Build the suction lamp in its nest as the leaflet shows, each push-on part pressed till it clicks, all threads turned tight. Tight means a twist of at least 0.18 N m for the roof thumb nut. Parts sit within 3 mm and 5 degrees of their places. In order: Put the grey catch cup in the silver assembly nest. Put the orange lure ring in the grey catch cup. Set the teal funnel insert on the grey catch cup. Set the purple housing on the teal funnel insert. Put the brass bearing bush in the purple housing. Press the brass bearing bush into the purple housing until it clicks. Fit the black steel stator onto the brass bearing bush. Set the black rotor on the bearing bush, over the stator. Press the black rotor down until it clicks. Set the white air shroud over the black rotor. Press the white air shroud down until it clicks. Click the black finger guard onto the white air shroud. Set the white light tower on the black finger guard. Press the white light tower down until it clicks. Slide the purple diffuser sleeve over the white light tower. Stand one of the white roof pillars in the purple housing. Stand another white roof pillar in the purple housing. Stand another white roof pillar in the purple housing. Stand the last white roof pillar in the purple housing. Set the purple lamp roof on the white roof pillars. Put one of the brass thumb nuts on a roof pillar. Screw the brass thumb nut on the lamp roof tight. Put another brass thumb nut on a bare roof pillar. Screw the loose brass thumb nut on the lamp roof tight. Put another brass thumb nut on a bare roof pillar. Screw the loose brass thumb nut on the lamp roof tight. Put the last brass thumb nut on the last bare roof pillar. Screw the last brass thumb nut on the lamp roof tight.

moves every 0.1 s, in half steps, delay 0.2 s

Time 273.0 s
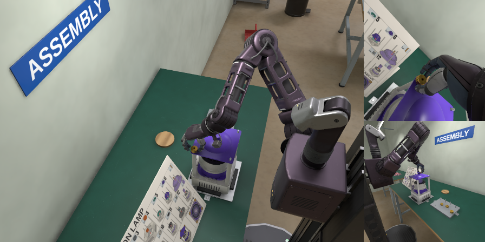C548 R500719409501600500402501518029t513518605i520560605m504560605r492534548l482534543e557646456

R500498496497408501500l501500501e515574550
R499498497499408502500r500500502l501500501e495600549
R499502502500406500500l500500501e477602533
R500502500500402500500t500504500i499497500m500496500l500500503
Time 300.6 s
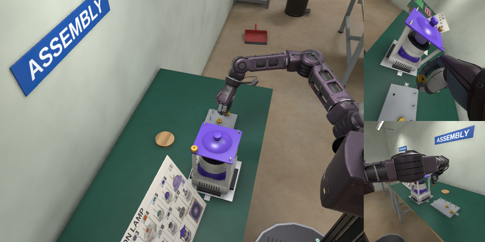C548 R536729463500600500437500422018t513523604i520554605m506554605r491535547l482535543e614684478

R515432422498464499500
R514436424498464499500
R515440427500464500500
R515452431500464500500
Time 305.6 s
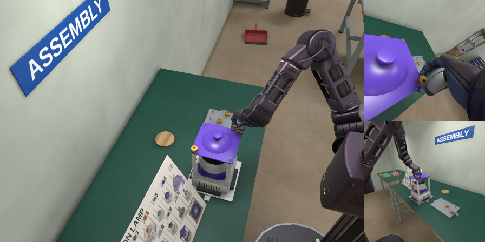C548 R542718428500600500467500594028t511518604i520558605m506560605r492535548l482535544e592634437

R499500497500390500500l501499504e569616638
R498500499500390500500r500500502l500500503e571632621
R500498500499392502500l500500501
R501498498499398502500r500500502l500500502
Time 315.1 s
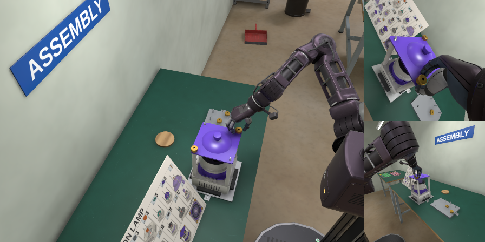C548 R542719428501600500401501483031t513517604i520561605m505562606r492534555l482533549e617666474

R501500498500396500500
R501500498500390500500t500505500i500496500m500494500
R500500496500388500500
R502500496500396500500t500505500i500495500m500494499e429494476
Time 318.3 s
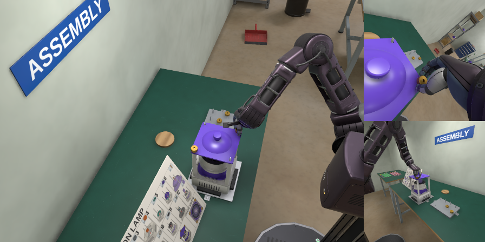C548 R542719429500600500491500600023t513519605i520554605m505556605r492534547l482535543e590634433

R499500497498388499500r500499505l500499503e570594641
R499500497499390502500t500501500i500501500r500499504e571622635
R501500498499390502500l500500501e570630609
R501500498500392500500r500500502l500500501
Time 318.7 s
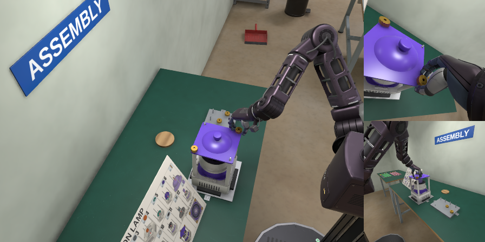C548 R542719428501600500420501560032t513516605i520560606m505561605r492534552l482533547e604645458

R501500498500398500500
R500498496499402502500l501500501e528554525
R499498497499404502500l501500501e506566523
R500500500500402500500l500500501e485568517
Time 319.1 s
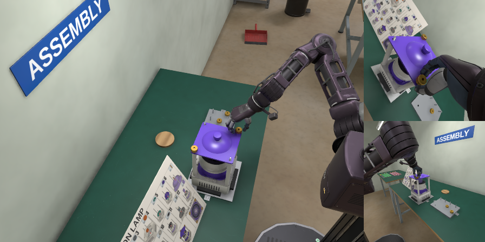C548 R542719428501600500401501485031t513517605i520561605m505561605r492534555l482533548e617665474

R502502501500396500500l500500502
R502502496500392500500t500506500i500496500m500495500
R500500496500390500500
R500500496500394500500t500506500i500495500m500495500e427500476
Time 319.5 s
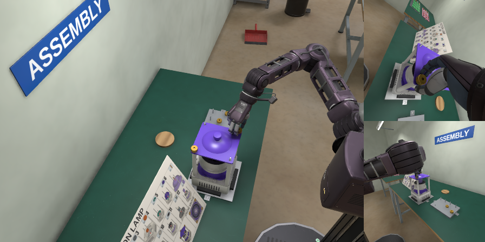C548 R542719429501600500437500423031t513517605i520561605m505561605r492534555l482533549e614678477

R502498496499430502500t500505500i500495500m500495500
R502498496499472502500t500500499i500495500m500495500
R502498496502494501500i500495500m500497500
Rt499507499i499499500m500498499
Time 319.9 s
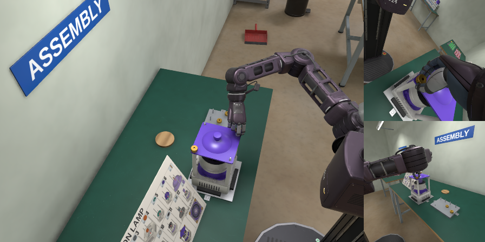C548 R542719428500600499501499400021t514522605i520555605m505555606r492534555l482533550e601679474

R501500498503506499500t500514497i499497499m500496498r500500498l500500498
R501500498502542501500t500519495i499495498m500494497e535490511
R499500497502584501500t500518495i499493498m500493497r500500497l501500498
R499500497500608500500l501500498
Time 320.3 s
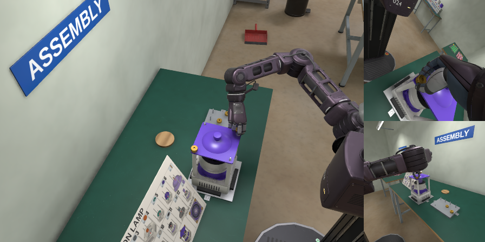C548 R543718428500600500503500400019t514522605i520554606m505554606r492534555l482533550e601679473

R499500497500610500500m500492496r500500498e565482513
R497500496499604502500t502516495r500500498l500500498
R497500496499600502500r500500498l500500498
R497500496498600499500
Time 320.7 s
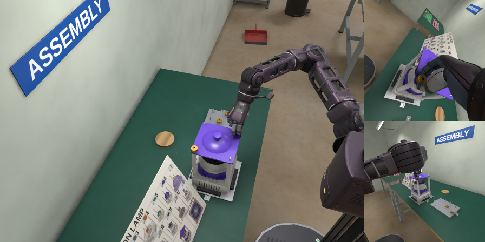C548 R543719428501600501437501422018t513524605i520554605m505554605r492534552l483533547e614676477

R496500498500602500500i499494498r500500498l500501498e487464487
R496500498500604500500
R496500498500608500500e445448468
R496500498500612500500t503517495m499492497r500501499l500501499e429420442
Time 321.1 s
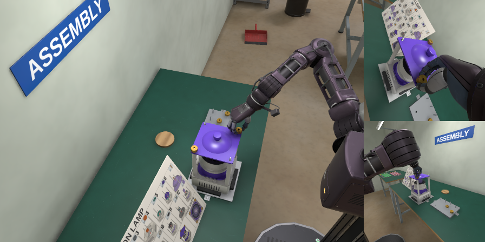C548 R542719428501600500401501486018t513523605i520553605m505554605r492533550l482533545e616669475

R496500498502612501500e426392411
R498500499503614499500e428380381
R498500499503614499500e434390359
R500498500503592499500t502509498i499497499m500495499e452424377
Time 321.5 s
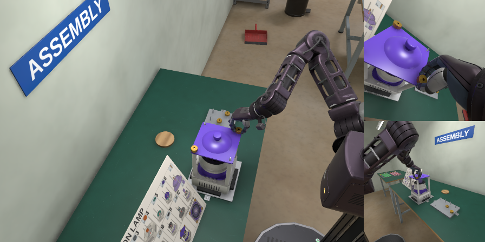C548 R542719428500600499421501561018t512523605i520553605m505554605r492534548l482535544e603653463

R500498500503550499500t500501500i500499500m500499500
R499498502500494500500t500498500i500502500m500502500
R500500500498438499500t500496500i500504500m500504499e538506540
R501500498500404500500t500495500i500507500m500507500r500500502l500500501e559532583
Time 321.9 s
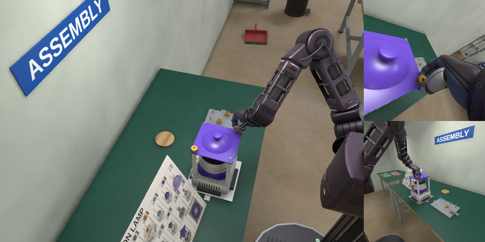C548 R542719428500600501472499596019t512523605i520554605m504555606r492534548l482535543e593637441

R502500496500392500500t500496499m500505500r500498502l500500502e567576619
R500500496500388500500t500498499m501502500r500499504l500499503e571614630
R499500497500388500500l500498504e572626610
R501500498500390500500t500501500i500501500
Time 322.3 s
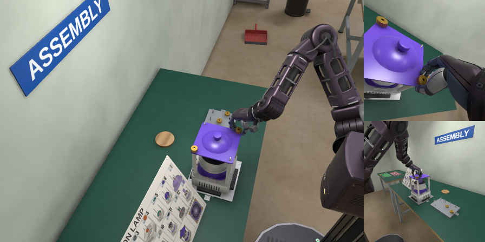C548 R542719428500600500422501563030t512517605i520559605m504561605r492534550l482535544e603644457

R501498498500398500500r500501503l501499502
R500498496499400502500l500500501e530558529
R499498497499402502500r500500502l500500502e508566524
R500500500500402500500e486568518
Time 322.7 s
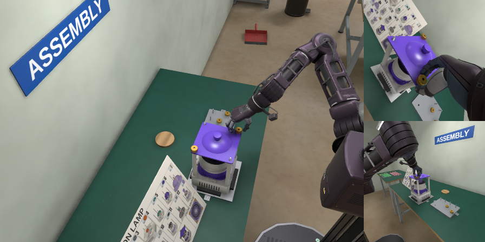C548 R542719428501600500401501487031t512517604i520561605m505561605r492533553l482533548e617664474

R500502500500398500500
R501502498500392500500t500503500i500496500m500497500
R502498496500388500500t500504500i500495500m500495500
R502498496499392502500t500504500i500495500m500495500e430502478
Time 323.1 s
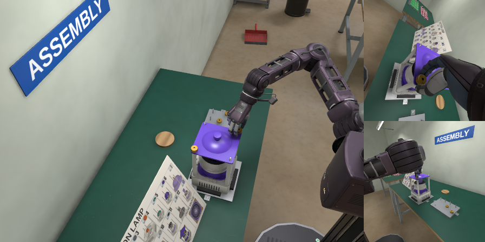C548 R542719429501600500435501424031t513518604i520561605m505561605r492533555l482533550e614677477

R502500496499424502500t500504500i500495500m500495500
R500500496500468500500i500495500m500495500
Rt500499500m500495500
Rt500504499i499498499m500499499
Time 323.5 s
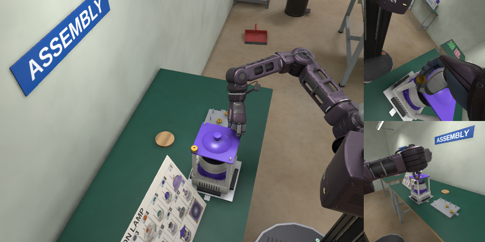C548 R542719428500600500501500400022t513521604i520556606m505555605r492533555l482533550e601679473

R503500499502504501500t501511497i499496498m500497498r499501498l501500498
R503500499502538501500t501517496i499494498m500495497r500500497
R501500498502580501500t501515496i499493498e562492520
R501498498500604500500i499492498m499494498r500500498l501500498
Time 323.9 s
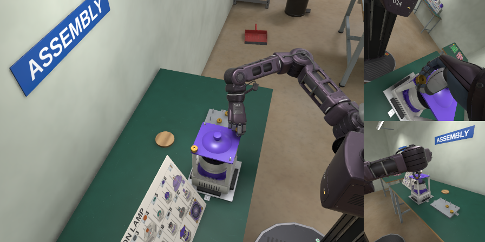C548 R542719428500600500503500400020t513522604i520554605m505554605r492534555l482533550e600679473

R500498496500610500500t503513497m499493498r500500498
R500498496499608502500r500500498l500500498e553478507
R500498496499602502500r500500498l500500498
R499500497500600500500t505514496r500500498l500500498
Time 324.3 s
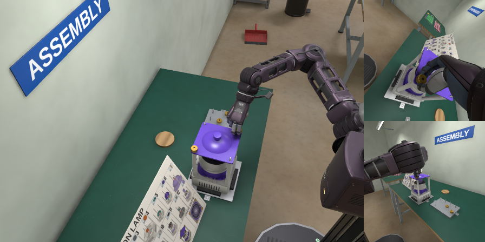C548 R542719428501600501439501421018t511524604i520554605m505554605r492534552l483533547e613676477

R499500497500600500500e489464486
R497500496502604501500r500501498l500501498
R497498496502608501500
R497498496500610500500e429428446
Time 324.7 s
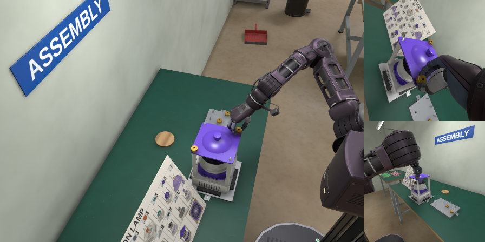C548 R542719429501600500401501484018t511523604i520554605m505553605r492533549l482533545e617670476

R497500496500612500500e425392413
R497500496503614499500m500495498r499501499l500501499e427378382
R499500497503614499500e434390361
R498498499503612499500e443412357
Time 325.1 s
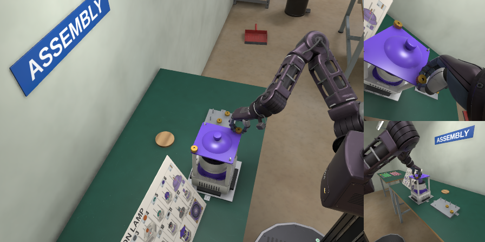C548 R542719428500600499420501560018t511523604i520553605m505553605r492534548l482534544e603654464

R497498501503614499500e445442365
R497498501503598499500t503509498i499495499m500497499r500501500e454476405
R496498498503554499500t501502500i500499500m500499500r501500500
R498500499500500500500t500498500i500502500m500502500r500499500
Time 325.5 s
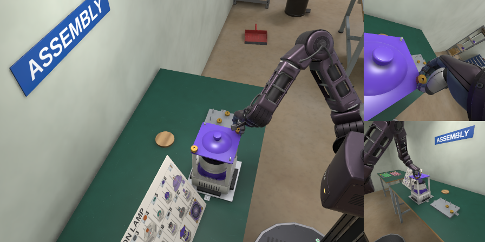C548 R542719429500600499490501600018t511523604i520554605m505553605r491535547l482535543e590635436

R499500497500442500500t501496500i500504500m500503500
R499500497501404498500t501495500i500507500m500507500r500500501l500500501
R500500496501390498500t501495500m500507500r500499503l500499503e558518590
R501498494498390499500t501498500m500504500r500501504e563552624
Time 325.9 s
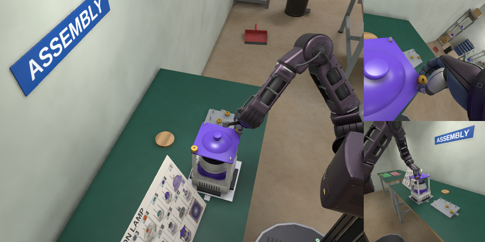C548 R542719429500600500495500600023t511520604i520556606m505555605r492535547l482535543e590634433

R500500496498388499500t501500500r500499505l500499504e568588640
R499500497500390500500e571616635
R499500497499390502500i499500500m501500500r500499503l500500502e570632614
R501498498499392502500l500500501e567612581
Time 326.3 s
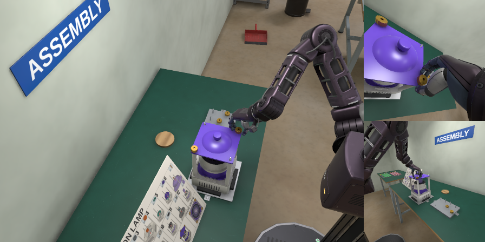C548 R542719428501600500423501563032t512517604i521561606m505561605r492534551l482534546e603644457

R500500500500398500500r500500502l500500501
R499500497500402500500
R499500497499402502500l501499502e512556520
R499498497499402502500e491568518
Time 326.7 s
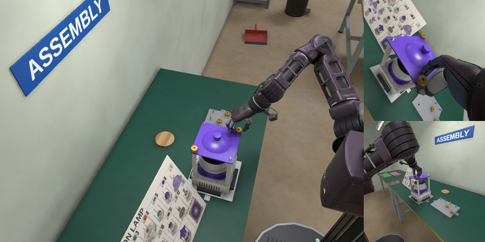C548 R542719428501600500401501489032t512517604i520561606m506561605r492533554l482533548e616666474

R502500501500398500500
R503502499500392500500t501502500i500497500m500497500
R500500496500388500500t501505500i500494500m500495500
R500500496500388500500i500494500m500495500e424506477
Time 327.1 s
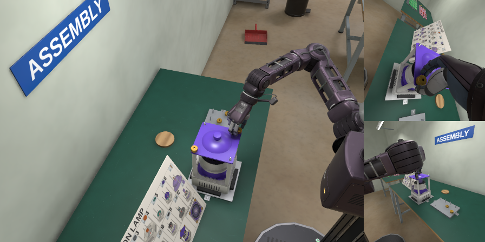C548 R542719429501600500433501426032t512517604i520561606m506561605r492533555l482532550e615677477

R500500496499420502500t500504500i500494500m500494500e446492479
R502498496499466502500t500499500i500494500m500494500
R504498497502492501500i500494500m500494500
Rt500502499i500497499m500499499
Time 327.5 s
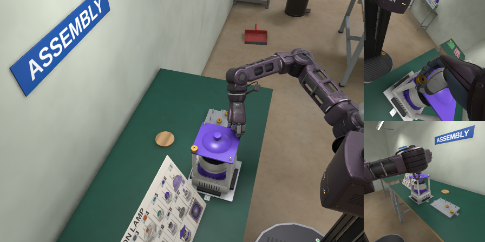C548 R542719428500600499501499400022t513521605i520555606m506556605r492533555l482532550e601679474

Rt501510498i500496498m500497498r500500499l500500499
R500500500503534499500t501516496i499494497m499495497r500500498l500500498
R500500500503578499500t501517496i499492497m499493497r500500497l501500498
R503498499500604500500l501500498e577486521
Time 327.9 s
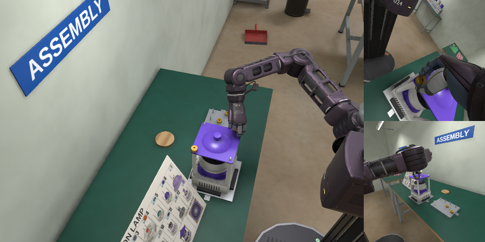C548 R542719428500600500504500400020t513520604i520553606m506553605r492533555l482532550e600679473

R502498496499610502500t503514497i498491498r500500498l501500498
R500498496499608502500i498491497r500500498l500500498
R500498496499602502500t505514496r500500498l500500498
R500498496500598500500
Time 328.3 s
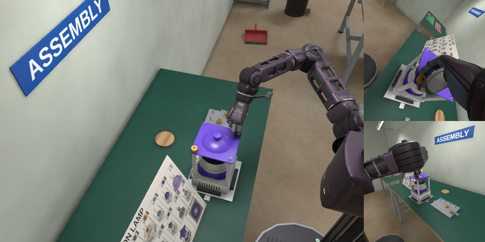C548 R542719428501600501440501420018t511523604i521553605m505553605r492533552l483533547e613676477

R500498496500600500500r500500498l500500498e493462487
R500498496502604501500
R500498496502606501500
R497498496502610501500r500501499l500501499e430430449
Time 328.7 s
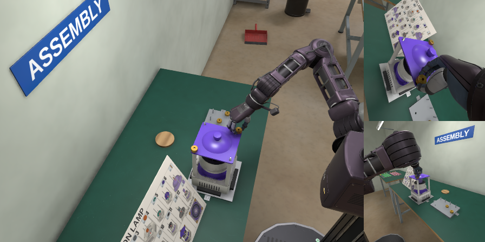C548 R542719429501600500402501482018t511522604i520553605m505552605r492533550l482533545e617670476

R497498496502612501500e424394415
R497498496503612499500e426378384
R499498497503614499500t506515496r499501499l500501499e433386363
R498498499503602499500t504510498i499494499m500496499e446412367
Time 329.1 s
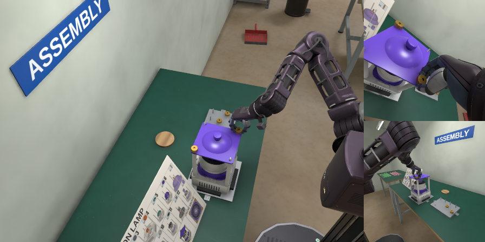C548 R542719428500600499419501558018t511522604i520553605m505552605r492534549l482533544e603655465

R498498499504556500500t501502500i500499500m500499500r500499500l500500501
R498498499502504501500t500498500i500501500m500501500r501499501l500499501
R498498499500448500500t500496500i500503500m500503500e532502530
R499498497500408500500t501494500i500507500m500507500r500500501
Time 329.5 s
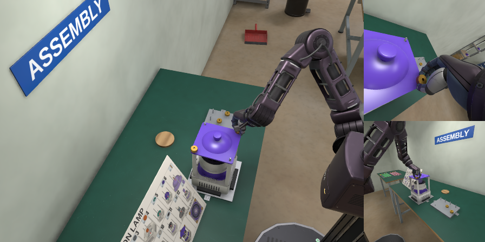C548 R542719428500600500471500596019t511522604i520553606m505553605r492534548l482534543e592637442

R500500496500392500500t502495500m500508500r499500503l500500503e567566612
R501500494500390500500t501499500m500505500l500499503e569614634
R500500500500390500500t501501500r500499503l500500502e572632619
R502500501500392500500i499501500m501500500r500501503l500500501
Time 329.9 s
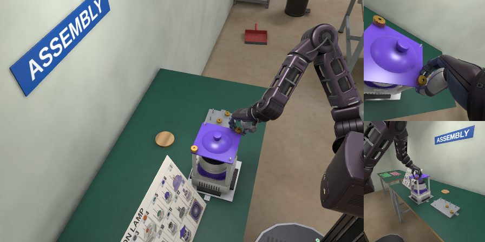C548 R542719428501600499424501565031t511516604i521559606m505559605r492533550l482533545e603643456

R501500498500396500500r500501503l501500501
R500498496499400502500r500501503e535554529
R499498497499404502500l500500501e512562524
R500500500502404501500l500500501e491564518
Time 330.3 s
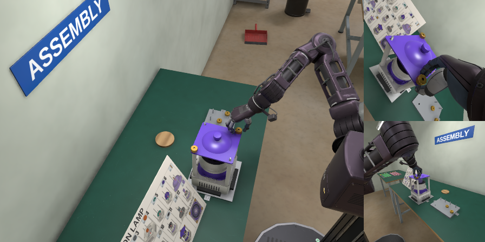C548 R542719428501600500400501491032t512517604i520561606m505561605r492534554l482533547e616664473

R500502500502400501500l500500501
R501500498500392500500t500501500i500498500m500499500l500500502
R502500496500388500500t500505500i500494500m500495500
R502500496500388500500i500494500m500495500
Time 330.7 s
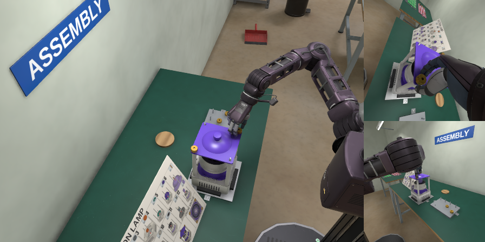C548 R542719429500600501432501427032t512517604i520561606m506561605r492534556l482533548e615676477

R502500496498418499500t500505500i500493500m500495500e443502480
R500498496500460500500t500504500i500498500m500495500
Rt500499500m500495500
Rt500501500i500498499m500499500
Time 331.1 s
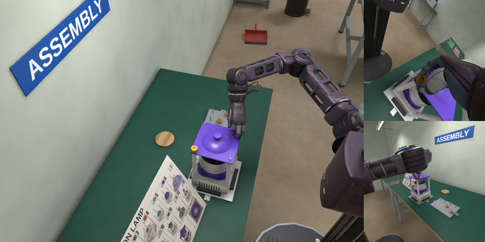C548 R542719428501600500500500400022t512521604i520556606m506556605r492534556l482533550e601679474

Rt500507498i500494498m500497498r500500499
R501500498500530500500t501510498i500493499m499496498r500500497l501500498
R501500498500574500500t501511498i499493499m499495498
R501500498502602501500t501511497e574490522
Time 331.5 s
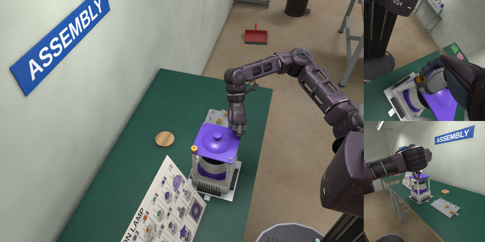C548 R542719428500600500504500400021t513521605i520554605m506555606r492534555l482533550e600678473

R501500498502610501500t501512497i498493498m500494498r500500498l501500498
R499500497499608502500t502513496m500493497r500500498
R499500497499602502500t502514496i499491497r500500498l500500498e538474501
R498500499499598502500r500500498l500500498
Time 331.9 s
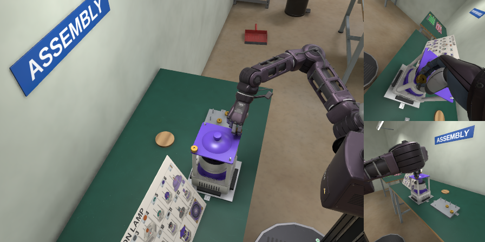C548 R543719428501600501441501419018t512523604i520553606m505555605r492534552l483533548e613677477

R499500497500600500500m500493497r500500498
R498500499500602500500r500500498l500500498
R496500498500606500500e447452471
R497498496500610500500e433420446
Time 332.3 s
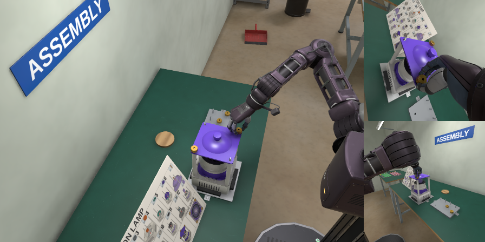C548 R542719428501600500402501480018t512523604i521553606m505554605r492534550l483533545e617671476

R497500496500612500500t503515496r499501499l500501499e428390416
R498500499500612500500e430378386
R498500499502612501500e434386364
R500498500502602501500t503511497i498495498m500495498e445412365
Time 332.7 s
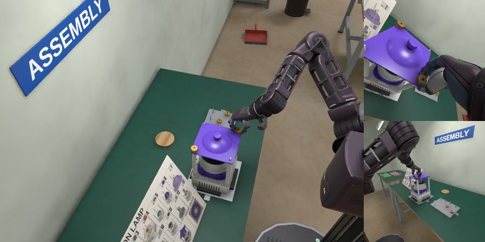C548 R542719428501600499417501556018t511523604i521552605m506554605r492534549l482533544e603655465

R498498499500564500500t501503500i500499500m500499500
R498498499500512500500t500499500i500501500m500501500e496488478
R500500500500454500500t500497500i501503500m500503500
R501500498498410499500t500495500i500507500m500505500r500500501l500500501e555528577
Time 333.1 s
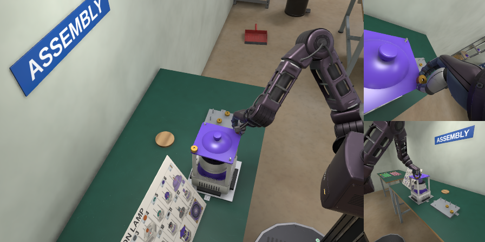C548 R542719428500600500471500596019t511522604i520552605m506555605r491535548l482534543e592637441

R502500496498392499500t501495500i500508500m500506500r500499504l500499502e568566617
R502500496500388500500i499506500r500499503l500499504e572602628
R499500497500388500500t501500500e571624617
R499500497500390500500r500500502e567620590
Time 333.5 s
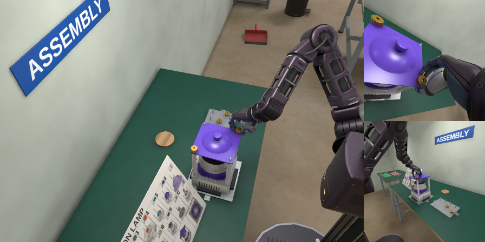C548 R542719428501600500426501567029t511517605i521558605m506559605r491534549l482534544e602643455

R501500498499396502500t500502500l501500501
R502500496499400502500r500500502l501500501
R500498496499402502500r500500502l500500501e517550520
R499498497500404500500l500500501e494560517
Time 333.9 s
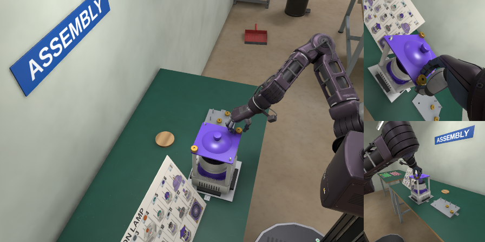C548 R542719428501600501400501493032t512517605i520561605m506561605r491534552l482533548e616665474

R500500500500402500500r500500502l500500502
R500502500500392500500
R501500498500388500500t500506500i500495500m500495500
R502498496500386500500
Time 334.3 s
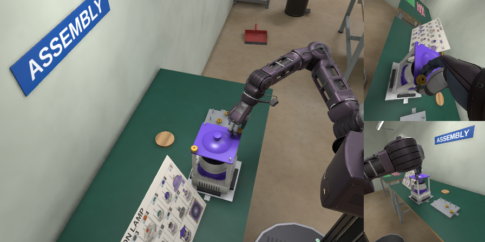C548 R542719428501600501430501429031t512517605i520561605m506561605r491534554l482533549e615676477

R500498496498412499500t500506500i500495500m500495500e441498479
R500500496498456499500t500505500i500494500m500495500
Rt500499500i500494500m500495500
Ri500499500m500495500
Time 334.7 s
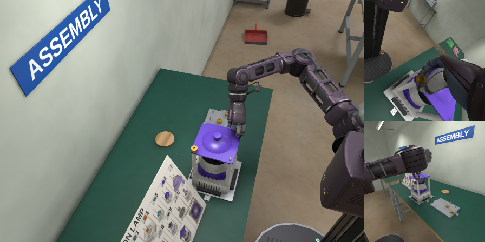C548 R542719428501600500499500400022t512522605i520557605m506557605r491534555l482533550e601679474

Rt501508498i499497499m500498499
R503500499502524501500t502517496i499494498m499496498r500500498l501500498
R503500499502566501500t502523493i498490497m499493496
R501500498502596501500t502518494i499492497m500494497r500500497
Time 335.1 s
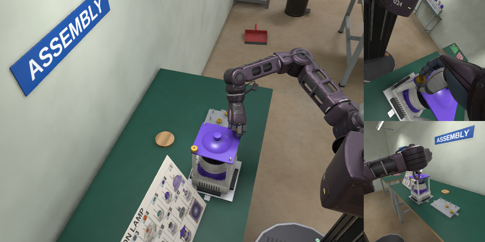C548 R542719428501600499504499400020t512521605i520555606m506554606r491534555l482533550e600678473

R502498496500606500500t503518494i498491497m500493497l501500498e569482515
R500498496500606500500t504519494i498489497m500491497r500500498
R500498496499600502500t505521493i498488497m499490496r500500498l500500498
R497498496501596503500t506522492i498488496r500500498l500500498
